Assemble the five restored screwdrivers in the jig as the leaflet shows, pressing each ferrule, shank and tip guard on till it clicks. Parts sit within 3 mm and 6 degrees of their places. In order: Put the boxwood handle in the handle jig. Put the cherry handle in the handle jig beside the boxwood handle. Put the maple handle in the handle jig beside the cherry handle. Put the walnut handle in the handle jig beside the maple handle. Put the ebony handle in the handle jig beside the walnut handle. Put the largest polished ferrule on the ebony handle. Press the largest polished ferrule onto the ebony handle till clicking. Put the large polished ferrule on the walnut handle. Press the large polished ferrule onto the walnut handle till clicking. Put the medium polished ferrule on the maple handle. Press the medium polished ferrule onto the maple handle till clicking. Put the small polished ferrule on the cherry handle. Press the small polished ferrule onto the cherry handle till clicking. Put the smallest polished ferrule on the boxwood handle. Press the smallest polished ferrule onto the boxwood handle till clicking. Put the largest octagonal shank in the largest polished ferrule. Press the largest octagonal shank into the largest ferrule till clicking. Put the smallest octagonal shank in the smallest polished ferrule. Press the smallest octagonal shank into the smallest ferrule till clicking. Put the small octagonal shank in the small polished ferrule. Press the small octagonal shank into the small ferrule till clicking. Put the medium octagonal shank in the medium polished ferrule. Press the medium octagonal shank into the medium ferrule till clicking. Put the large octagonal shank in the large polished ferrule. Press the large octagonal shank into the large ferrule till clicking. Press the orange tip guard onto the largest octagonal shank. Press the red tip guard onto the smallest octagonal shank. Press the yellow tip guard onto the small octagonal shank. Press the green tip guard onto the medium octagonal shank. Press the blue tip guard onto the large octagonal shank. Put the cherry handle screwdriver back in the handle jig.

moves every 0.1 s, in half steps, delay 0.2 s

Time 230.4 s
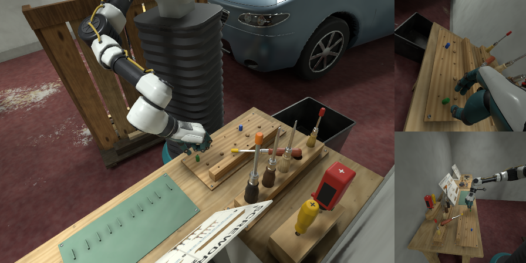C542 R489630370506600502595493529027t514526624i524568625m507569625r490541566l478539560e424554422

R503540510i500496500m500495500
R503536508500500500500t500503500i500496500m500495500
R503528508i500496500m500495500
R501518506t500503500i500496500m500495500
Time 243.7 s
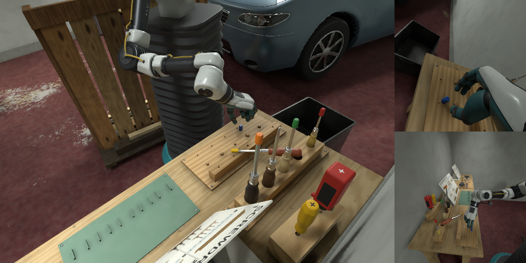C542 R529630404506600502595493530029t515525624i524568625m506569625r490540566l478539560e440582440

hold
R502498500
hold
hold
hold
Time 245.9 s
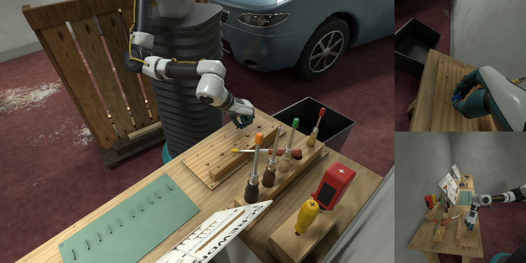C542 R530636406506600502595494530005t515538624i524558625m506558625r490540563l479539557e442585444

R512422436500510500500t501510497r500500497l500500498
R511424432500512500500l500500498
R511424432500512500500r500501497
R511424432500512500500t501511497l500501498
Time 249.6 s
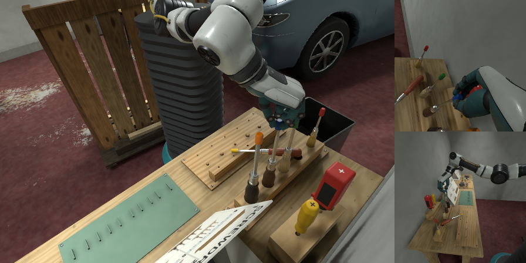C542 R538579340507600499599493491004t514538624i524557626m505557625r490543556l478542551e482544413

R499506504t501512496i498492497m500494497
R499516504t502519492i498489495m500491495
R499520504500500502500t502521491i497488495m500490495
R499518504
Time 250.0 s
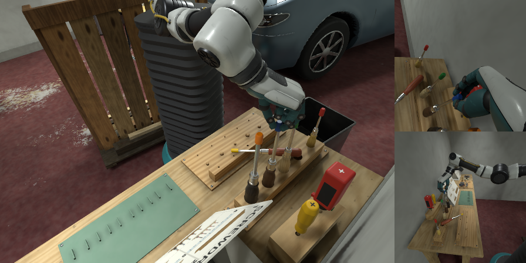C542 R539581340507600499599493491004t514538624i524557625m505557625r490543556l478542551e482544414

R499514504
R497518506
R497522504
R497526504
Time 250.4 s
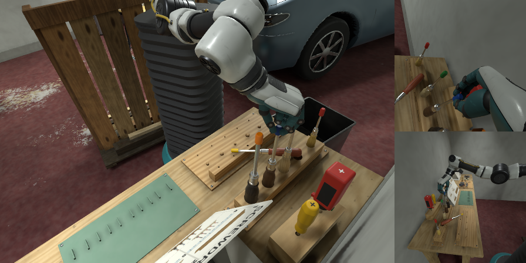C542 R539583340507600499599493491003t514539624i523557625m506557624r490543556l478542551e483543414

hold
Rt504522491i498489496
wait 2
R497508504t503519492i498490496m500492496
R497494504t503517493i498491497m500492497
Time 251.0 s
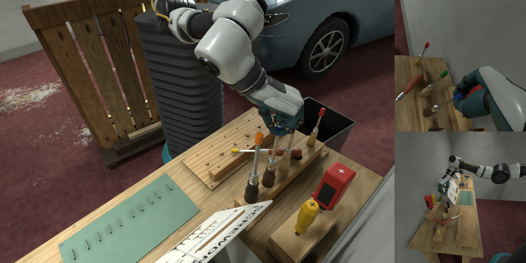C542 R539584340507600498599493491003t514539624i524557625m506557624r490543556l478542551e484543414

R497486504t503516494i498492497m500493497
R497480504t502515495
R497480506t502514495
Rm500493497
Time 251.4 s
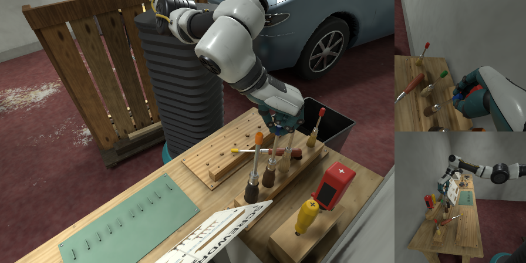C542 R539583340506600500599494491003t515539624i524558625m506557625r490543556l478542551e483543414

Ri499492497m500494497
Rt501514495
hold
Rt501513495
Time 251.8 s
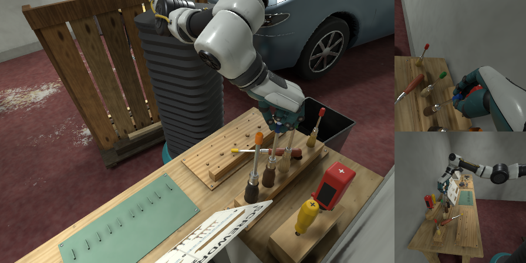C542 R538581340506600500599494491003t515539624i524558625m506557625r490543556l478542551e483543414

hold
hold
R499500506
R499508506
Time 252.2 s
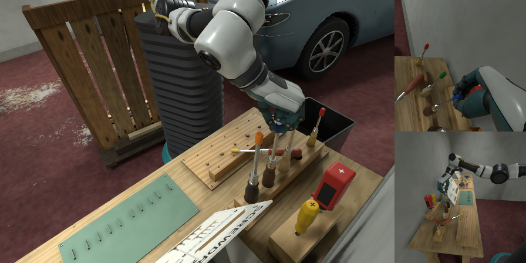C542 R539581340506600500599494491003t515539624i525557625m506557625r490543556l478542551e483543414

R499510504
R499506504
hold
hold
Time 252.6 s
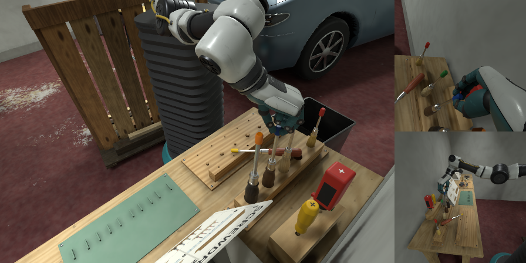C542 R539583340506600499599494491003t514539624i525557625m506557624r490543556l478542551e483543414

hold
R497498506t501507498i499496499m500497499
R497492506t500501500i500499500m500499500
R497476504t500498500i500502500m500502500
R497460506t500496500i500504500m500504500
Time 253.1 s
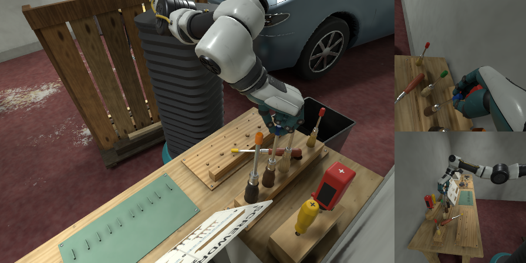C542 R539583340506600499599494491004t515538624i525557625m506557625r490543556l478542551e483543414

R490456515t500490500i500509500m500509500r500499502l500499501
R478466531t500478500i500520500m500520500r500498504l501498503
R466478545t500483500i499516500m500516500r500499503l501498506
R455486556i499509500m500509500r500499506
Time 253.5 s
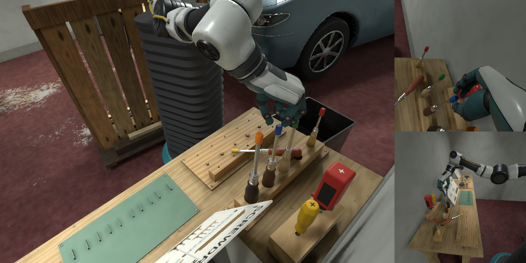C542 R537577341506600499599494491020t514530624i525565626m506565625r490542557l478541552e481544413

R448494561t501498500l500500502
R442500566r500499505l500500502
R446504566r500500502
R455506556r500500502
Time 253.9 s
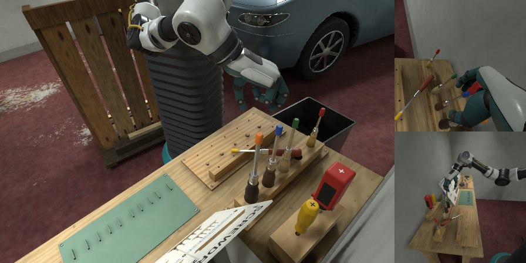C542 R528575353506600499599494491046t515516624i524578626m506578625r490541563l478540557e461554414

R469506542l501500501
R487502524
R497498508l500500501
hold
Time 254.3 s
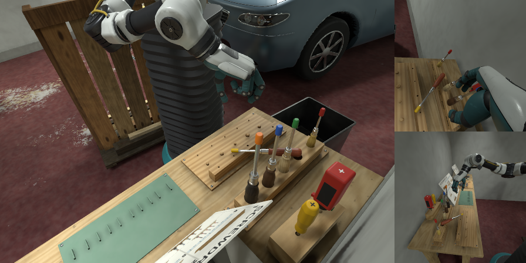C542 R519577363506600499599494491046t515516624i524578626m506578625r490540566l479539559e435547415

hold
hold
hold
hold
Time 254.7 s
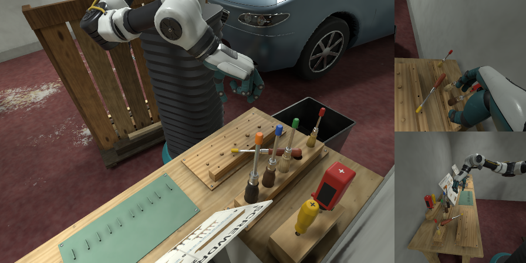C542 R519577363506600500599494491046t515516624i524578626m506578625r490540566l478539559e433545415

R502496502
hold
hold
hold
hold
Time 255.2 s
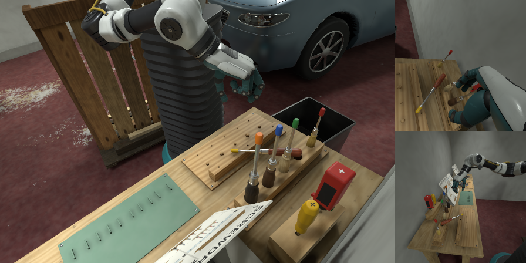C542 R520577363506600500599494491046t515516624i524578626m506578625r490540566l478539559e433546415

Rt500495501i499505501m500493497
Rt500486501i496515501m499476484
Rt500478500i495520500m499471469
Rt500478498i494520497m501477459
Rt500486497i495513497m501489472
hold
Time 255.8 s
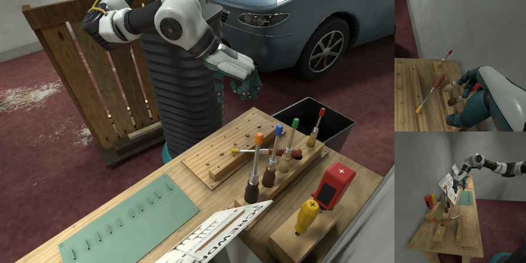C542 R520577363506600500599494491056t515502626i521593627m505554607r490540566l478539559e433545415

Rm500499494
Ri499500500m500500495
Rm500501496
hold
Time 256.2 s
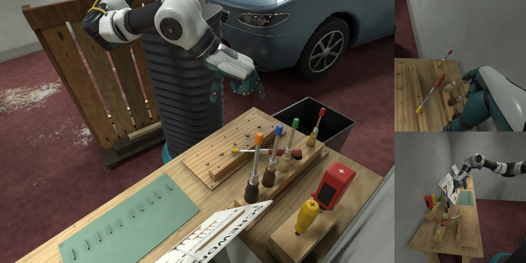C542 R520577363506600500599494491071t515488623i516606624m506543578r490540566l478539559e433545415

hold
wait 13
R504504503503508506500t500515502i500491502
R510510503508518511500t500518502i500488502
R517520504511526509500t500515501i500487501
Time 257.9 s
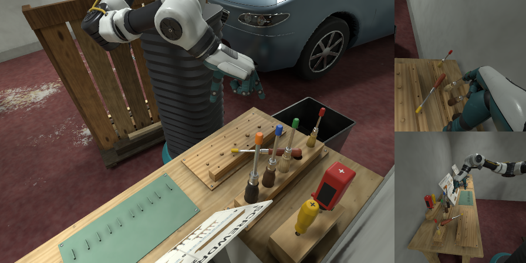C542 R520577363506600500599494491071t515488623i515606624m506544574r490540566l478539559e433545415

R518526502510530503500t500511500i500489500
R516530502510534499500t500512500i500490500
R513530504510534497500t500513500i500489500
R513528504509534495500t500510500i500489500
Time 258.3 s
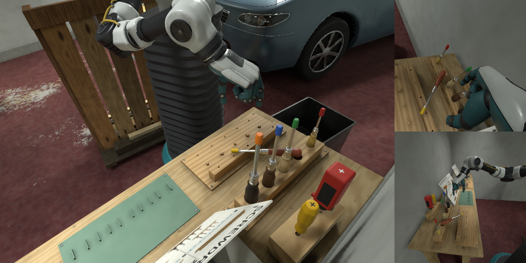C542 R522581363501600506597500474044t515507625i515589626m506544574r490540566l478539559e440554416

R513528504509534495500t500502500i500490500
R515528504509534495500t500501500i500495500
R515526504509534493500t500503499i500495499
R515526504507534493500t501512498i501488498m500500498r500500498l501500498
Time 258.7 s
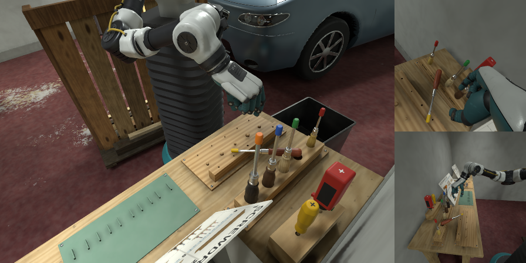C542 R525588364507599513587500451025t515519625i515576626m506544574r490540566l478539559e441559419

R513526506507534493500t500503499i500495499m500499500r500500499l501500500
R513526506507534493500t500497501i500503501m500500501r500500501
R513526504507534491500i499506501r500500501
R513528504507534491500
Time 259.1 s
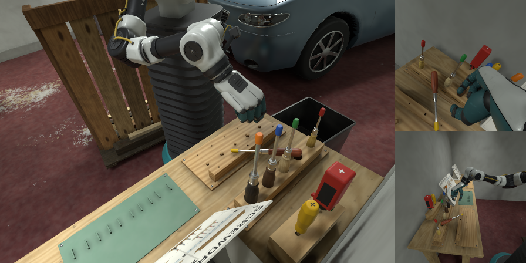C542 R528594364516597516572500431013t516526623i516566624m506543573r490540565l479539558e442565423

R511528507507534491500t500499500
R513528506505534491500i500501500
R513530506505534489500
R513532506505534489500
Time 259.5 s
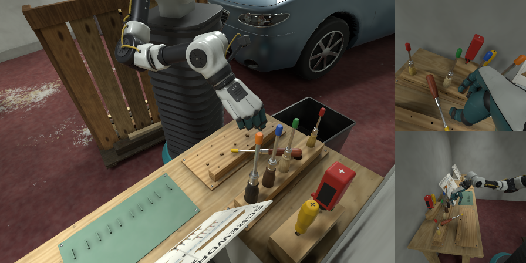C542 R531600365526595517553500415022t515521625i515572625m506544574r490540566l479539559e445572428

R513532506503536490500
R513534508503534490500
R513536508503534490500
R513538506501534490500
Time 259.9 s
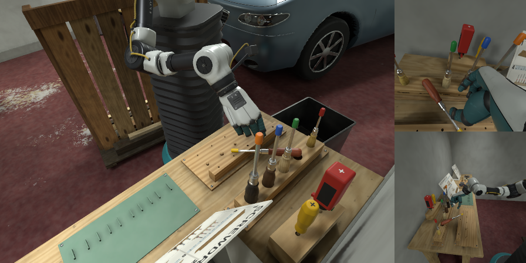C542 R535607365537592512530500404022t515521625i515573625m506544574r490540566l479539559e449580435

R513538508500536488500
R513538508500534488500
R513536508499534490500
R511530507499528492500
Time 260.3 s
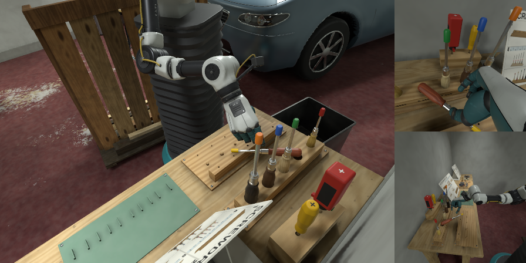C542 R538616366546589503505500400022t515521625i515573625m506544574r490540566l479539559e455587444

R509522507499520492500
R505510505497510496500
hold
hold
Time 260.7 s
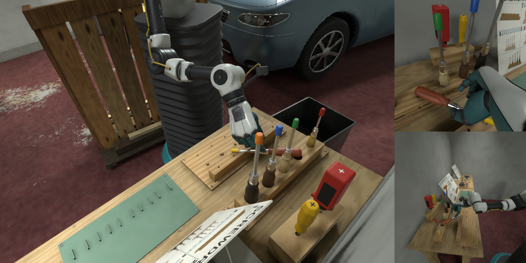C542 R540623367552585493485501401022t515521625i515573625m506544574r490540566l479539559e461591451

R512510500t500506500i500495500
R524522499
R530528498500502500500t500505500i500495500
R528528496t500505500i500495500
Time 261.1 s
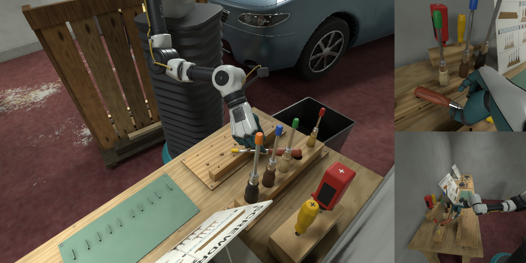C542 R541624367552585491483500401020t515522625i515572626m506544574r490540566l479539559e462591452

R520524497t500505500i500495500
R510514501500500498500t500505500i500494500
Rt499500500i500494500
R498498502i500494500
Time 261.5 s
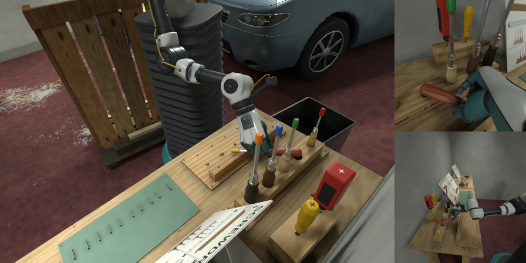C542 R547631366552585491483500402010t515529625i516565626m506544574r490540566l479539559e470591453

Rt500504499i500497499
Rt501511497i501494497m500500498r500500498l500500499
Rt501513497i501494498m500500497r500500497l500500497
Ri501492497m500500497r500500497
